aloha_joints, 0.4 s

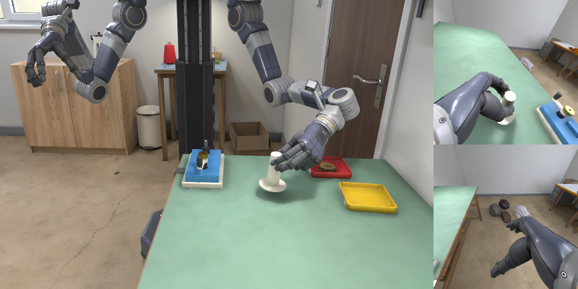R joints 49 37 -25 116 41 -96 36, 499 -275 279, 27 49 -83, 92 -39 7, 96, tips 15 -12 123, 21 106 124, 4 106 125, -13 107 122, -28 104 102. L joints 41 42 -16 51 69 -79 -17, 594 307 100, -2 -77 -64, -100 3 0, 23, tips 15 -25 124, 24 -63 125, 6 -64 125, -10 -40 62, -21 -39 55. Torso joints 603. Base. Camera 1362 220 459, -92 -8 -38, -9 100 1
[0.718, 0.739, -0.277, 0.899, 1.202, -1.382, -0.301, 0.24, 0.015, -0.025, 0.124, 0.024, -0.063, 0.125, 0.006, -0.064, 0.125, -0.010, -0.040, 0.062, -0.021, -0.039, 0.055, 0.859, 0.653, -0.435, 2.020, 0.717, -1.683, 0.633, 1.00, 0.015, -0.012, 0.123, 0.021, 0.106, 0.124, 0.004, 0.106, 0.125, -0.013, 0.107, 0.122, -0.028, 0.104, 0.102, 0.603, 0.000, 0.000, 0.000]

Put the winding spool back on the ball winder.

[0.739, 0.505, -0.309, 1.389, 1.111, -1.464, -0.041, 0.08, 0.016, -0.044, 0.118, 0.023, -0.055, 0.122, 0.006, -0.054, 0.121, -0.010, -0.041, 0.058, -0.021, -0.040, 0.052, 0.858, 0.653, -0.435, 2.019, 0.716, -1.683, 0.633, 1.00, 0.015, -0.012, 0.123, 0.021, 0.106, 0.124, 0.004, 0.106, 0.125, -0.013, 0.107, 0.122, -0.028, 0.104, 0.102, 0.603, 0.000, 0.000, 0.000]
